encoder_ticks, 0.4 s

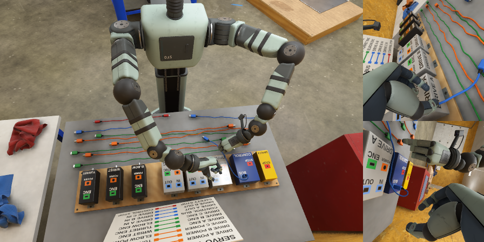R joints 96 0 32 50 -35 -27 -117, 635 103 1018, 61 48 -63, -54 84 12, 16, tips 13 19 105, 13 59 106, 5 37 62, -8 34 56. L joints 110 43 36 94 13 -26 -101, 495 189 935, -5 -2 -100, -29 96 0, 9, tips 13 -24 104, 13 -55 105, 5 -37 62, -8 -34 55. Torso joints 817. Base. Camera 795 -88 1778, -48 10 -87, 13 99 4
3135,2051,2415,2616,1647,1741,717,16,13,19,105,13,59,106,5,37,62,-8,34,56,3298,2535,2462,3122,2195,1753,894,9,13,-24,104,13,-55,105,5,-37,62,-8,-34,55,817,0,0,2048

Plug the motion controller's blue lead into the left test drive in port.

3080,2050,2449,2505,1602,1618,705,16,13,19,105,13,59,106,5,37,62,-8,34,56,3150,2510,2546,3010,2200,1566,1086,15,13,-20,105,13,-59,105,6,-37,62,-8,-34,55,816,0,0,2048
